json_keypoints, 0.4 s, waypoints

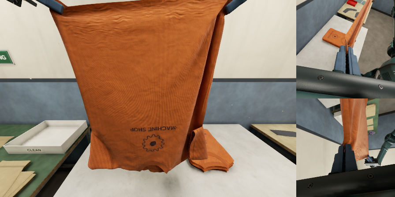R 457 -220 1597, 27 74 -62, -96 23 -13, 3. L 457 239 1595, 23 -85 -47, -97 -26 0, 3. Base. Head 0 22. Camera 123 0 1469, 93 0 -37, 0 -100 0
{"right": {"points": [425.1, -309.4, 1670.7, 467.9, -223.1, 1598.3, 446.1, -217.8, 1595.2]}, "left": {"points": [429.8, 340.8, 1651.6, 445.9, 235.6, 1594.8, 468.4, 241.7, 1594.8]}, "base": [0.0, 0.0, 0.000], "head": [-0.001, 0.383]}

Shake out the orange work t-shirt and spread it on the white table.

{"right": {"points": [381.3, -309.5, 1625.0, 423.1, -223.0, 1552.5, 403.9, -218.2, 1549.8]}, "left": {"points": [386.5, 341.5, 1605.5, 402.1, 236.3, 1548.6, 426.1, 242.9, 1548.5]}, "base": [-0.1, -0.1, 0.000], "head": [-0.001, 0.386]}
